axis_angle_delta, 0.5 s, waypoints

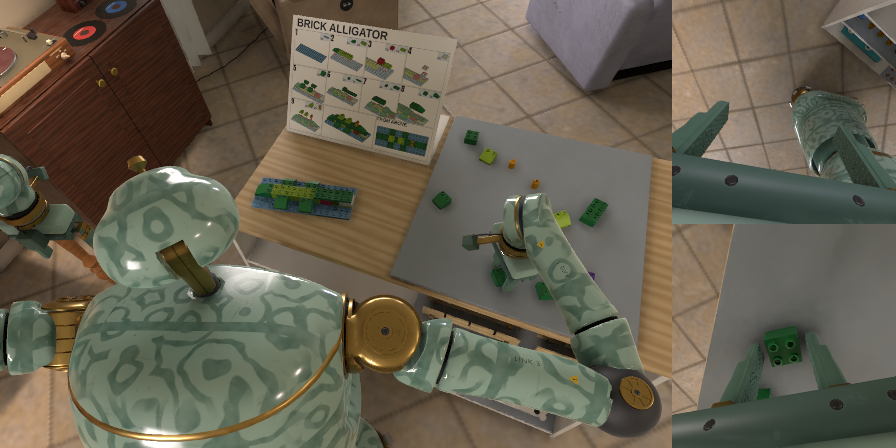R 366 -483 29, 1 -1 -100, 97 23 1, 45. L 335 353 197, 0 0 -100, 0 -100 0, 110. Base. Camera -65 -246 857, 56 12 -82, 5 -99 -11

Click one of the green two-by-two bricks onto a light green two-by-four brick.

right position: 0.0 0.1 0.0; rotation: 0.00 -0.99 0.13 0.1; gripper: 0.0
left position: 0.0 0.0 0.0
